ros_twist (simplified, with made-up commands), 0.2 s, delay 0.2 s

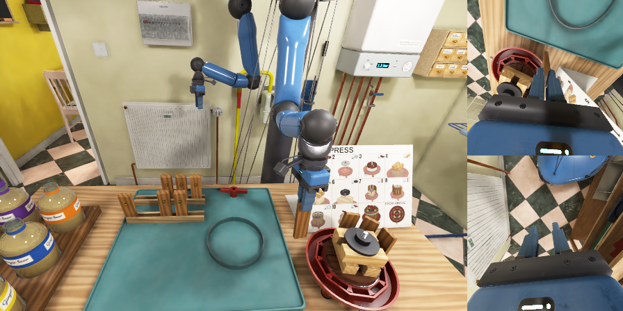R 284 -267 184, 0 0 -100, 0 100 0, 30. L 255 620 202, -3 10 -99, -23 -97 -9, 11. Base. Camera 625 925 617, -37 -76 -53, -91 41 5

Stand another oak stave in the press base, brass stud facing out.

right_twist: {linear: {x: 0.000, y: 0.000, z: 0.000}, angular: {x: 0.00, y: 0.00, z: 0.00}}
right_gripper: {position: 0.030}
left_twist: {linear: {x: -0.118, y: 0.050, z: -0.014}, angular: {x: 0.02, y: -0.01, z: 0.45}}
left_gripper: {position: 0.000}
cmd_vel: {linear: {x: 0.000, y: 0.000}, angular: {z: 0.00}}
